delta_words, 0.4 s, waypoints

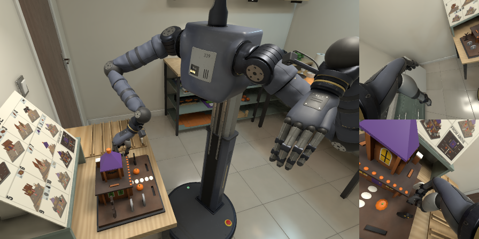R -244 653 706, -1 100 -1, -96 -1 -29, 2, tips 15 38 124, 24 55 126, 7 56 125, -10 42 56, -22 42 51. L 259 293 358, 0 100 0, 74 0 68, 96, tips 15 12 123, 21 -106 124, 4 -106 125, -13 -107 122, -28 -104 102. Base. Camera 731, 2 54 84, 100 -3 0

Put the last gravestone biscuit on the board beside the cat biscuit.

R down 10 near 1 tipnear 1 tipleft 1 close 2t503513496i498493497m499494497r499501500l501500501 L right 0 B500500500
